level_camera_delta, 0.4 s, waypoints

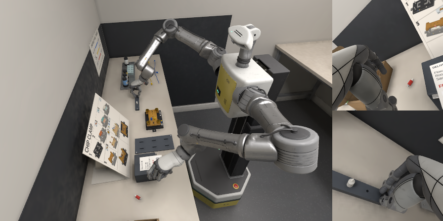R -247 861 1122, 0 100 0, -100 0 7, 3, tips 17 39 134, 26 59 136, 7 59 135, -11 43 70. L -51 748 396, -30 94 -16, 83 34 45, 34, tips 14 -16 125, 16 -86 127, 7 -47 80, -11 -43 71. Base. Camera 891, -2 67 74, 100 2 0

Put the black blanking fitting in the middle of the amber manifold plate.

R501481497500500500497t501510497i499495498m500495498r500500496 L500500500500500500501t500501500i500500500m500500500r500500500 B500500500
